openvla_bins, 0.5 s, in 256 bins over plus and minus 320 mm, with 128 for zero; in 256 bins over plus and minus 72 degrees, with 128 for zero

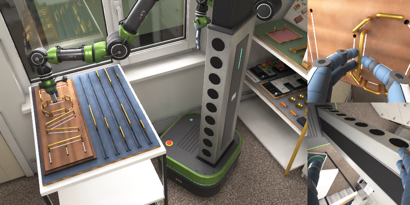R 308 -336 1622, 38 93 0, 69 -28 -67, 126, tips 0 -75 146, 12 74 147, -12 74 147. L -481 -23 1424, -6 52 85, 37 81 -46, 4, tips 0 12 145, 12 -9 147, -12 -9 147. Base. Camera 1754, -5 -75 -67

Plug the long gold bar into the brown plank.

128 128 128 128 128 128 255 128 128 128 128 128 128 128 128 128 128 126 124 128 128 128 20 128 129 128 128 127 128 128 127 128 128 128 128
